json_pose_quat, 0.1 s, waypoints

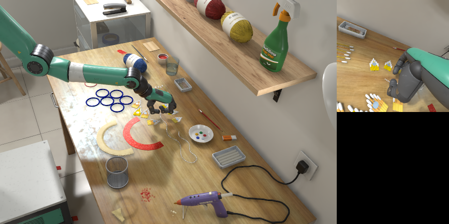R 747 -286 771, 6 1 -100, 92 -38 5, 7, tips 24 39 133, 27 78 135, 8 54 93. Camera 198 -1298 1823, 37 64 -67, 89 -45 6
{"arm": {"position": [0.747, -0.286, 0.771], "rotation": [0.013, 0.831, 0.555, 0.030], "gripper": 0.007, "thumb": [0.024, 0.039, 0.133], "index": [0.027, 0.078, 0.135], "middle": [0.008, 0.054, 0.093]}}

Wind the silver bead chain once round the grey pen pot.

{"arm": {"position": [0.745, -0.285, 0.765], "rotation": [0.015, 0.831, 0.556, 0.030], "thumb": [0.024, 0.038, 0.133], "index": [0.026, 0.078, 0.135]}}
